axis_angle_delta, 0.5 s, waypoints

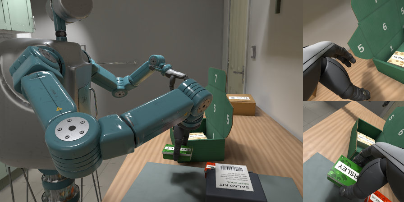R 449 -234 931, -20 7 -98, 33 94 0, 51, tips 16 14 124, 21 80 125, 4 80 125. L 546 201 1020, 9 -34 -93, -89 40 -24, 70, tips 15 -5 125, 21 -89 125, 4 -89 125. Base. Camera 336 -879 1230, 6 98 -21, 100 -7 -4

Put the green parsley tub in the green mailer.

right position: 3.1 5.5 4.3; rotation: 0.01 0.00 -1.00 28.4; gripper: 3.7; thumb: 0.1 1.0 -0.1; index: 0.0 -0.6 -0.1; middle: 0.0 -0.5 -0.1
left position: 0.0 0.0 0.0; rotation: 0.97 0.12 -0.19 0.1; gripper: 6.9; thumb: 0.0 0.0 0.0; index: 0.0 0.0 0.0; middle: 0.0 0.0 0.0
base: 0.0 0.0 0.0
